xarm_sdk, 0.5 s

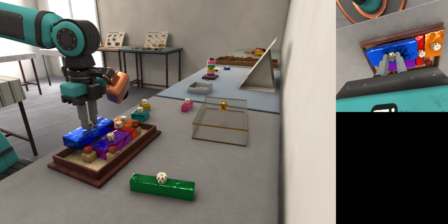R 346 121 892, -4 0 -100, -7 100 0, 21. Camera 807 -220 1137, -47 79 -38, 86 51 -1
arm.set_servo_cartesian([346.2, 120.6, 892.1, 179.9, -2.4, -176.1])
arm.set_gripper_position(160)

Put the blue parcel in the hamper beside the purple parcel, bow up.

arm.set_servo_cartesian([349.6, 121.0, 877.7, 179.8, -2.3, -176.1])
arm.set_gripper_position(0)
